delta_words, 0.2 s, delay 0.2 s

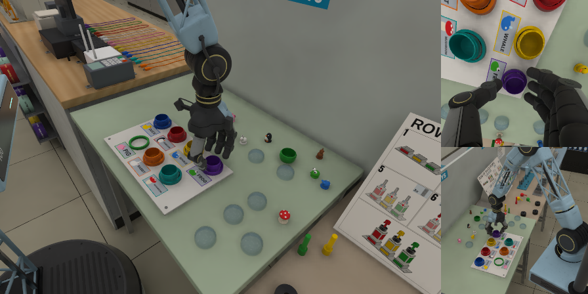R -17 496 540, 2 100 2, 55 -3 84, 52, tips 0 -37 176, 30 32 177, 0 38 178, -30 33 177. Base. Camera 548, 2 65 76, 100 -2 0

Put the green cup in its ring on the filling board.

R right 49 up 30 away 10 cw 8 open 22t500488500i500514501m500510500r500513501 B500500500
